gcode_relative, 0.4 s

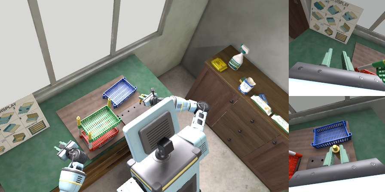R 567 -300 962, 80 8 -60, 10 -100 0, 18. L 554 387 1054, 79 20 -57, 25 -97 -1, 30. Base. Camera -17 516 2545, 31 -44 -84, -64 -75 16

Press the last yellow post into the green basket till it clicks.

T1 G91 G1 X-19.2 Y72.4 Z60.4 A0.0 B0.0 C5.6 S0.0
